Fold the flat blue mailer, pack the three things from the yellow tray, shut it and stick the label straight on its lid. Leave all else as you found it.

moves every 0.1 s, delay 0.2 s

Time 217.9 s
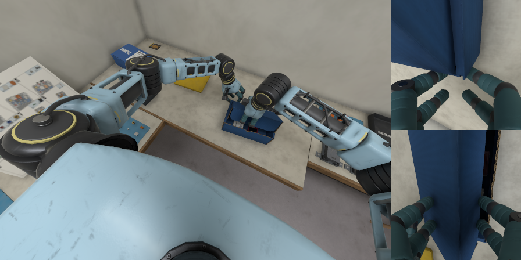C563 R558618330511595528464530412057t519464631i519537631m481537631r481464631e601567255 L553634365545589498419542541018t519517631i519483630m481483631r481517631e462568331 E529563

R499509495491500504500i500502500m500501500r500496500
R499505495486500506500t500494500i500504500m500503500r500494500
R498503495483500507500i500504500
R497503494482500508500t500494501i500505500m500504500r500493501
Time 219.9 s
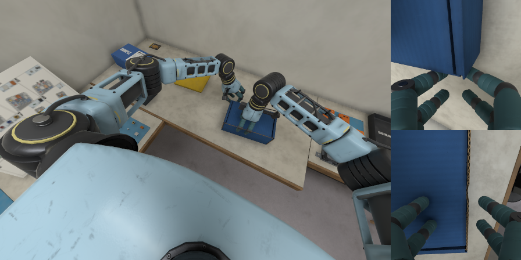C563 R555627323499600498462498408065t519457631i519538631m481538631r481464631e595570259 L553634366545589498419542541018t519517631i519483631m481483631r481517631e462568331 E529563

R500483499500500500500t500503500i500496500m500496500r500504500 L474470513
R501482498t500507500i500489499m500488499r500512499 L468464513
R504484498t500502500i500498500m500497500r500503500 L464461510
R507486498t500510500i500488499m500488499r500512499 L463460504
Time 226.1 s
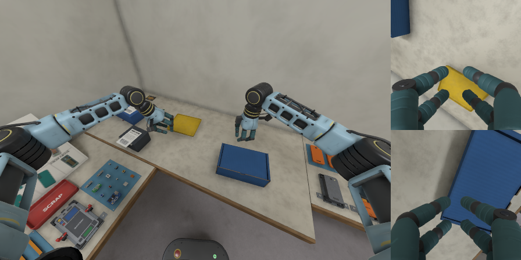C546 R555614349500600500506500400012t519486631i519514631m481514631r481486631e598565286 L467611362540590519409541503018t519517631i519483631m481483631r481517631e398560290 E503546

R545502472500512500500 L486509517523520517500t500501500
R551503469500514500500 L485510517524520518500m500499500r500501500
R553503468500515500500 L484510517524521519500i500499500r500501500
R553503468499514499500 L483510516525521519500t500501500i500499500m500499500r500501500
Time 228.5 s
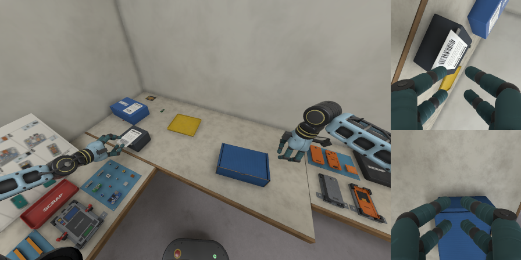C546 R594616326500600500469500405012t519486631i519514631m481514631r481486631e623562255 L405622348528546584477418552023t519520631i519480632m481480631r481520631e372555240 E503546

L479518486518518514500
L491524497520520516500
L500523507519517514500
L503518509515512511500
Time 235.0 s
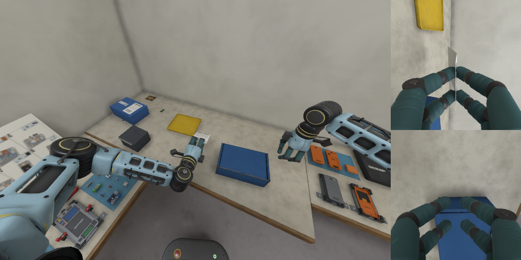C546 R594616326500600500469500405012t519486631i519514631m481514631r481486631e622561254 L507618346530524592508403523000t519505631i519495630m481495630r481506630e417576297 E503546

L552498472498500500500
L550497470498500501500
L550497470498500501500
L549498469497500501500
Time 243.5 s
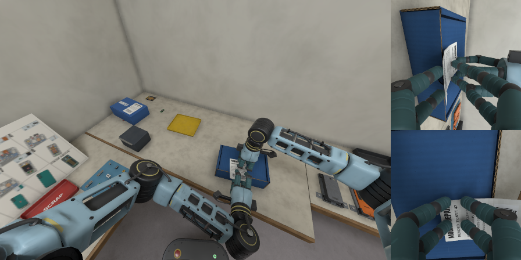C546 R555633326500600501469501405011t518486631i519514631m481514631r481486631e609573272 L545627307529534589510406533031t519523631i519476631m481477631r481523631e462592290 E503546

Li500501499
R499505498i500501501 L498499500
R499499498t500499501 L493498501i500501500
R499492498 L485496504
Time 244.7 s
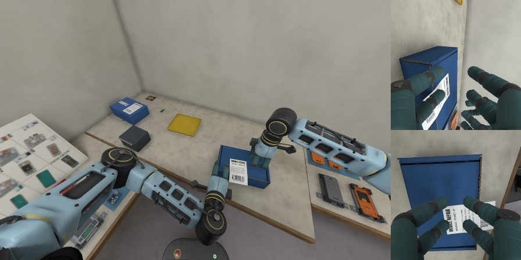C546 R566619320500600500469500405019t518482631i519518631m481518631r481483631e616567265 L523621314529535589510406533030t519523631i519477631m481477631r481523631e442587296 E503546

R553489475 L483495505
R547491478t500497500i500503500m500503500r500497500
R536493483
R525495488i500501500
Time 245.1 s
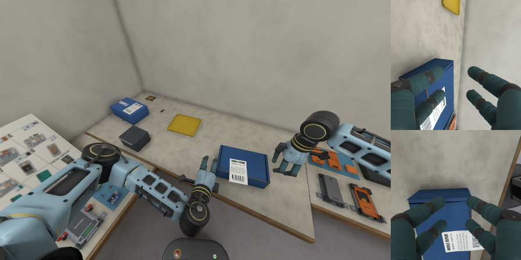C546 R585615312499600500469500405028t518478631i519522631m481522631r481479631e624560248 L514619317529535589510406533030t519523631i519477631m481477631r481523631e431583298 E503546

R514497493
hold
hold
hold
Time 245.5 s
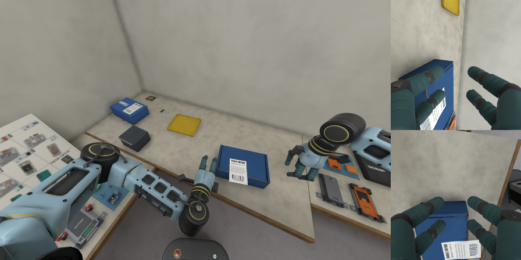C546 R593614308500600500469500405030t518477631i519523631m481523631r481477631e626555239 L514618318529534589510406533031t519523631i519477631m481477631r481523631e430583298 E503546

hold
hold
R498499499
R497499499
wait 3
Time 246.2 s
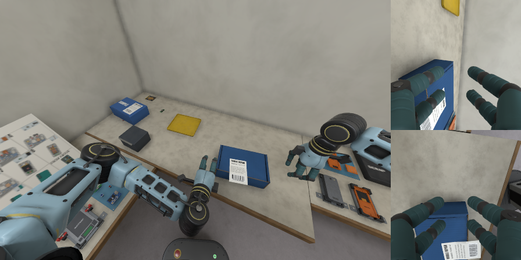C546 R594614308500600500469500405030t518477631i519523631m481523631r481477631e626555239 L514619318529534589510406533031t519523631i519477631m481477631r481523631e430583298 E503546

R493502503t500501500i500499500m500499500r500501500 L502502494
R485504506500499500500t500504499i500494499m500494499r500506499 L506504487501499500500t500499500i500501500m500501500r500499500
R475508512t500504500i500496500m500496500r500503500 L512508477502498500500
R467510516t500504499i500494498m500494498r500506498 L517511470502497500500
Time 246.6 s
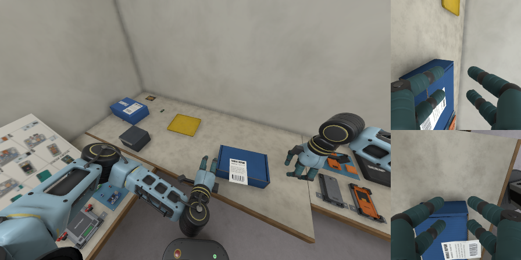C546 R592614309500600500469500405029t518477631i519523631m481523631r481478631e626556240 L515619317528534589510406533030t519523631i519477631m481477631r481523631e431583298 E503546

R462512518500499500500t500503500i500497500m500497500r500503500e489516536 L521513465503497499500i500501500
R459513519i500495499m500496499r500505499e487515537 L524514464503497499500t500499500m500501500
R460516519501498500500t500507498i500489497m500489497r500511497 L527515468503497499500i500501500r500499500e542519483
R463519517t500503501i500498501m500498501r500502501 L529515474502497499500m500501500
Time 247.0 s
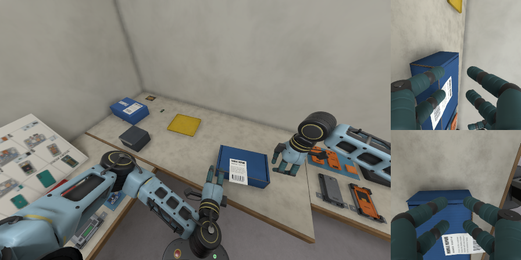C546 R581618314500600499470499404019t518482630i519517630m481517630r481483630e624561249 L521623307526532591509405530029t519522631i519478631m481478631r481522631e440589295 E503546

R474524512t500504499i500495499m500495499r500505499 L529514482502498499500i500501500m500501500r500499500e533517479
R485527506t500500501i500503502m500503502r500497502 L529513487502498499500t500499500e525520476
R494523502t500504499i500495499m500495499r500505499 L528512490502498499500t500495499i500506499m500506499r500494499e521521474
R498518499t500498501i500503501m500503501r500497501 L527512492t500499500i500500501m500501500r500500501e519519472
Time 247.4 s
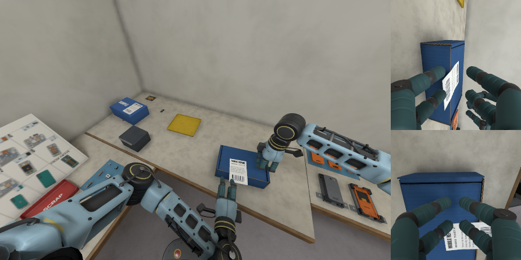C546 R571624320500600499472499404009t518486630i519512630m481512630r481488630e619566260 L529627299523529593507404528027t519521631i519478631m481479631r481522631e454596289 E503546

R499512499t500498501i500503501m500502501r500497501 L524511493501499500500i500500501r500499500e515517473
R499510499t500498501 L519509495501499500500r500501500e511514476
R499509499 L511506496e506510484
R499508499
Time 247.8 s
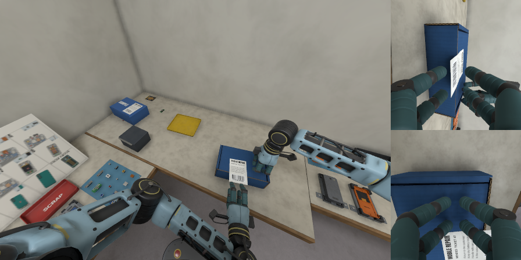C546 R570631320500600500472500404010t518486631i519512630m481512630r481488630e618568261 L539632297520527594506404526023t519519631i519480631m481481631r481520631e461603279 E503546

R499505499
hold
Li500500499
Rt500499501r500499501
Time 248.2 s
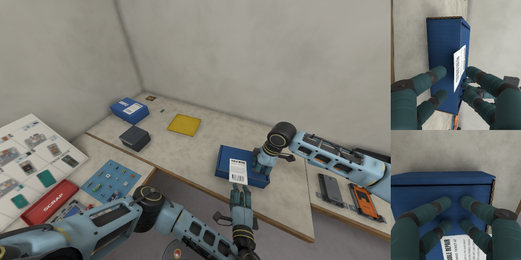C546 R570633321500600501472501404011t518486631i519514631m481514631r481487631e618569262 L542633296520526594506403526024t519520631i519479632m481480631r481520631e463605275 E503546

hold
Rr500498501
Rt500498501 L500501502t500499500i500501500m500501500
Rr500498501 L501504506e498503498
L502506511t500498499i500502499m500503499r500498499e497503498
L502506514t500494498i500508498m500508498r500492498
Rt501498501 L502504515t500499500i500501500m500502500r500499500
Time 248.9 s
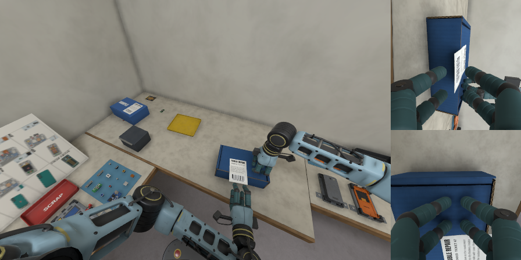C546 R570633321500600501472501404011t518487631i519514631m481514631r481487631e618569262 L542633297520526594506403526024t519520631i519480631m481480631r481520631e463605276 E503546

Rt501497501r500497501 L502502514t500496499i500505499m500506498r500495499
Rr500497501 L502501513t500501501i500499501m500499501r500501501
Rt500497502r500497502 L502500513t500497499i500505499m500505499r500495499
L502500510t500500501i500500501m500500501r500500501
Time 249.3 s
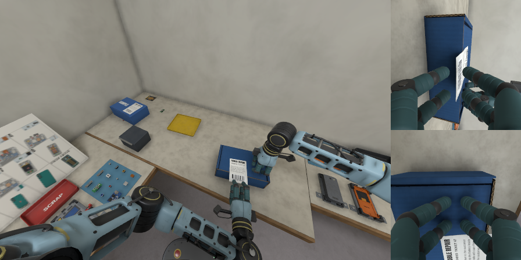C546 R570633321500600501472501404011t519487631i519514631m481514631r481487631e618569262 L543635302520526594506403526016t519516630i519484630m481485630r481516630e462605276 E503546

Rr500497502 Lt500496499i500507498m500506498r500494498
Lt500500501i500501500m500501500r500499500
Lt500501501i500498501m500497501r500502501
Rt500497501 Lt500497501i500501502m500501502r500499502
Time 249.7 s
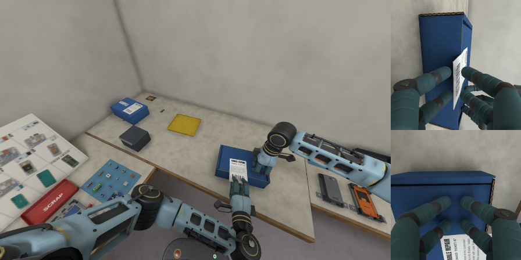C546 R570633321500600501472501404012t519486631i519514631m481514631r481486631e618569262 L544636306520526594506403526011t519514630i519487630m481488630r481513630e462605277 E503546

hold
Rr500496501 Lt500495500i500503501r500497501
Lt500495500i500505500m500505500r500495500
Rt500496501 Lt500495500i500505500m500505500r500495500
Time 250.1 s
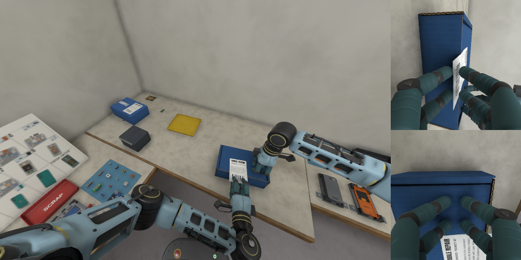C546 R570633321500600501472501404012t519486631i519514631m481514631r481486631e618569262 L544635306520526594506403526007t519512631i519488631m481489631r481512631e462605277 E503546

Lt500495500i500505500m500505500r500495500
Lt500498499i500503499m500502499r500498499
Lt500495497i500508496m500508496r500492496
Lt500491495i500514492m500514492r500486492
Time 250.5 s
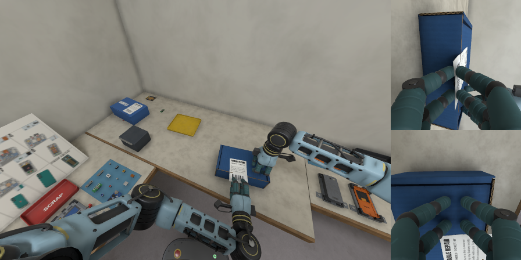C546 R570633321500600501472501404012t519486631i519514631m481514631r481486631e618569262 L544635306520526594506403526000t519506632i519492632m481493632r481508632e462605277 E503546

Lt500490495i500515492m500515492r500485492
hold
Rt499496502
Rr500496502
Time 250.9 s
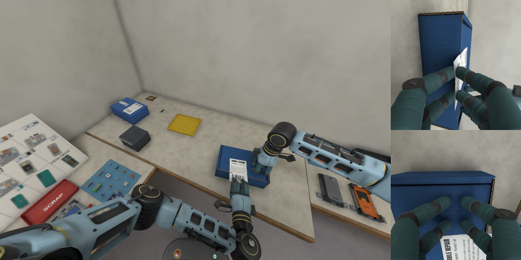C546 R570633321500600501472501404012t519486631i519514631m481514631r481486631e618569262 L544635306520526594506403525000t519506630i519494630m481495630r481506630e462605277 E503546

hold
L499499500
L499497500499500500500
L500494501497500500500
L500491502495500501500
L500490503493500501500
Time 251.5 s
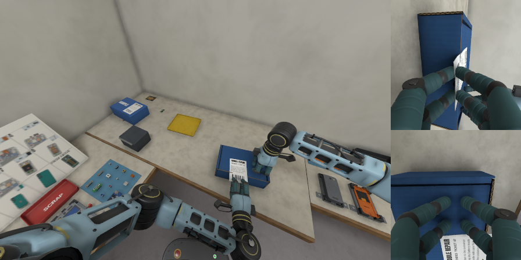C546 R570633321500600501472501404012t518486631i519514631m481514631r481486631e618569262 L544635306520526594506404526000t519506630i519494630m481495630r481506630e462605277 E503546

L500489504492500501500
L500489505492500502500
L501489506492500502500
L501489507493500501500
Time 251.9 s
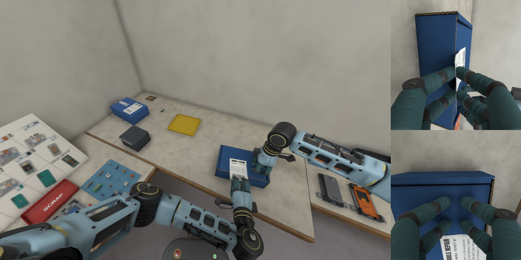C546 R570633321500600501472501404012t518486631i519514631m481514631r481486631e618569262 L545632307520533592507406533000t519506630i519494630m481495630r481506630e461604279 E503546

L501489507494500501500
Rt500497501 L500489505495500501500
L500489505496500501500
Rr500497501 L500490505496500501500
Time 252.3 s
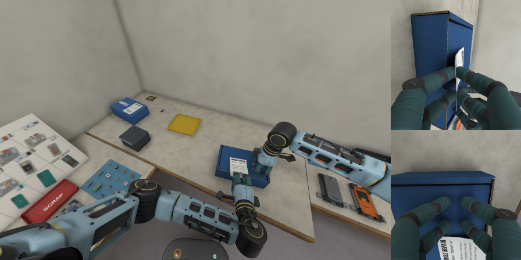C546 R570633321500600501472501404012t518486631i519514631m481514631r481486631e618569262 L545629308519541589508409540000t519506630i519494630m481495630r481506630e461603280 E503546

L500492503
hold
hold
Rr500496501
